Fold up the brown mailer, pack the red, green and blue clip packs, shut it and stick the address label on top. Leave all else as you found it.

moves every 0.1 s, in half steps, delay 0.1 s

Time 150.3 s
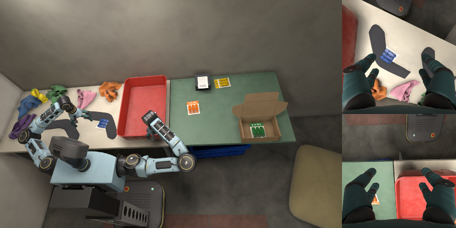C558 R437792391500600500400500504093t519445631i519554631m481554631r481446631e483753328 L307791432499600498410499456093t518554631i519445631m481446631r481554631e249757385

L529526575504448498500e566504555
L526532567504448498500
L521540561503446501500
L518548549503446501500
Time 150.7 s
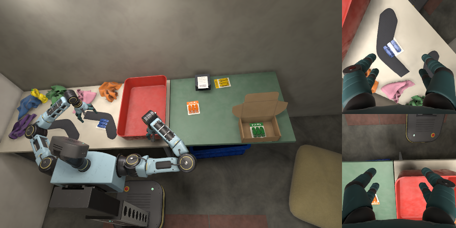C558 R437792391500600500400500504093t519445631i519554631m481554631r481446631e483753328 L311794443500600499424499435093t518554631i519445631m481446631r481554631e256758391

L514558540502446499500
L511570526502448499500
L506580515504448498500
L502588504502448499500
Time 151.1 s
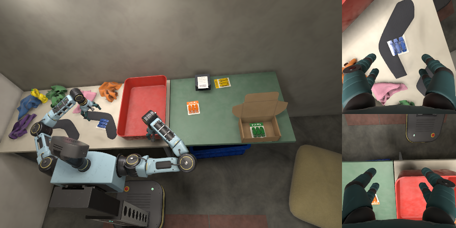C558 R437792391500600500400500504093t519445631i519554631m481554631r481446631e483753328 L314805450500600499450499414093t518554631i519445631m481446631r481554631e260762393

L499586498502450499500
L498564496502464499500
hold
L500516496502492499500
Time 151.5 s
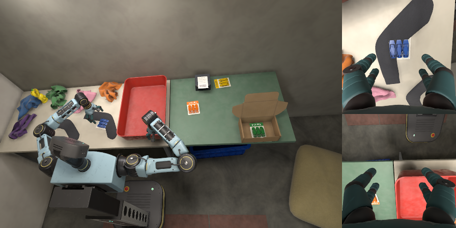C558 R437792391500600500400500504093t519445631i519554631m481554631r481446631e483753328 L314816450500600499469499405093t518554631i519445631m481446631r481554631e260766392

hold
hold
hold
L498544496
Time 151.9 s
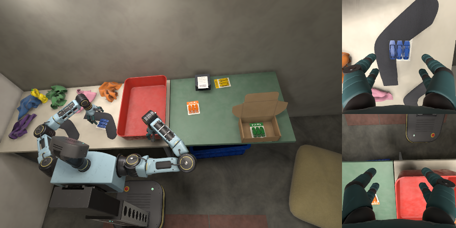C558 R437792391500600500400500504093t519445631i519554631m481554631r481446631e483753328 L314817450500600500471500404093t518554631i519445631m481446631r481554631e260767392

L498584494e520526507
L498606494
L498600494
L498588496
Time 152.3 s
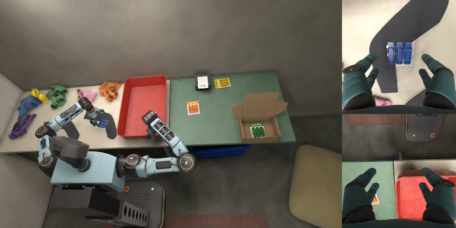C558 R437792391500600500400500504093t519445631i519554631m481554631r481446631e483753328 L314831450500600500471500404093t518554631i519445631m481446631r481554631e260771392

L500576496
L500554496
L498530494
hold
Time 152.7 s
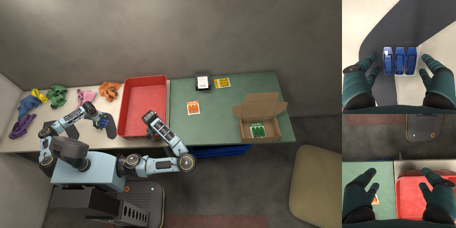C558 R437792391500600500400500504093t519445631i519554631m481554631r481446631e483753328 L314840450500600500471500404093t518554631i519445631m481446631r481554631e262775391

hold
hold
Lt500494500i500506500m500505500r500495500
Lt500488500i500512500m500511500r500489500
Lt500488500i500512500m500511500r500489500
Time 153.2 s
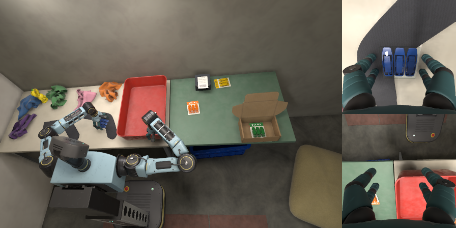C558 R437792391500600500400500504093t519445631i519554631m481554631r481446631e483753328 L314841450500600500471500404087t518551631i519448631m481448631r481552631e261775391

Lt500488500i500512500m500511500r500489500
Lt500498500i500503500m500502500r500499500
Lt500495500i500510500m500508500r500492500
Lt500490500i500517500m500516500r500486500
Lt500488500i500519500m500518500r500483500
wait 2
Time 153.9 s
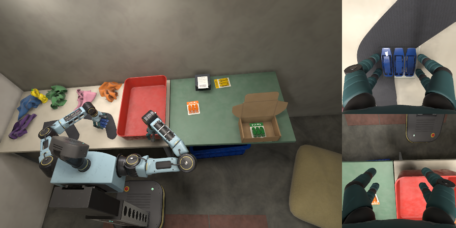C558 R437792391500600500400500504093t519445631i519554631m481554631r481446631e483753328 L314841450500600500471500404074t518545631i519454631m481454631r481545631e261775391

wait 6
L498500494
L484498487
L469496478
L455496471
L453496470
L465496478
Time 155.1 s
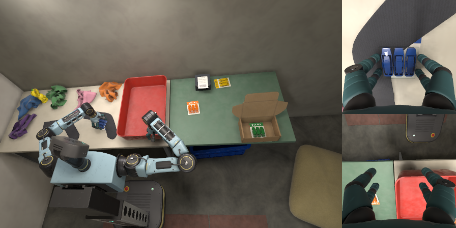C558 R437792391500600500400500504093t519445631i519554631m481554631r481446631e483753328 L308840447500600500471500404074t518545631i519454631m481454631r481545631e256775388

L481498486
hold
hold
hold
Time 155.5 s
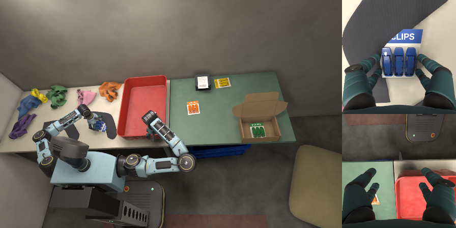C558 R437792391500600500400500504093t519445631i519554631m481554631r481446631e483753328 L306840446500600500471500404074t518545631i519454631m481454631r481545631e254774386

hold
L475496482
L453492470
L438488461
L438482461500504500500
